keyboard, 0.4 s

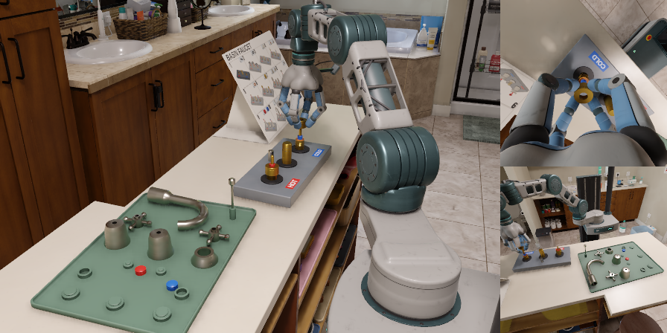R 136 469 1280, 0 100 0, -43 0 -90, 27, tips 0 -23 157, 23 0 157, 0 23 156, -23 0 157. Base. Camera 589, 0 43 90, 100 1 0

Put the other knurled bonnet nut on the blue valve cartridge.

> f10 x15
